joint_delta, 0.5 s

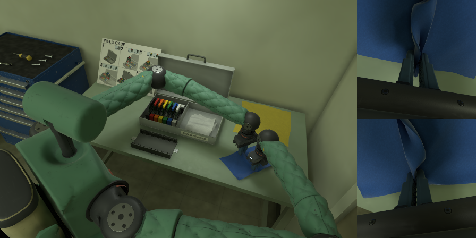R joints 105 61 -112 110 -86 77 158, 727 -352 867, 1 4 -100, 94 -35 0, 4. L joints 95 3 -100 81 98 -79 -34, 764 -255 866, -2 -4 -100, -94 35 0, 10. Torso joints 564. Base. Camera -61 -563 1835, 54 50 -68, 70 -71 3

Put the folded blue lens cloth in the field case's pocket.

R522505518503521532497496 L523504515507515482502495 T501 B500500500
